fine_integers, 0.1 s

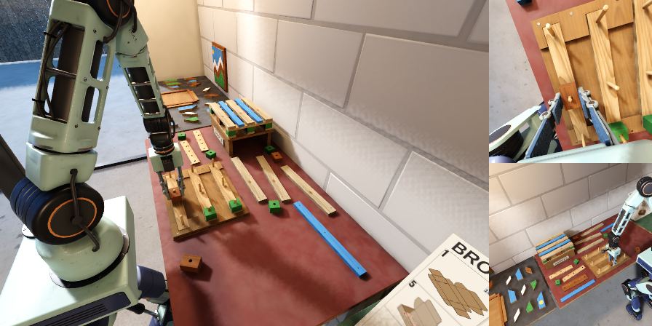R 227 277 50, 0 0 -100, 100 0 0, 35. Base. Camera 219 -402 630, 31 75 -59, 92 -39 -1
22716,27691,5004,-22209,-22215,82,3511,0,0,0

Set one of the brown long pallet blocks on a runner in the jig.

22817,27640,3708,-22238,-22226,62,2555,11,1,-2
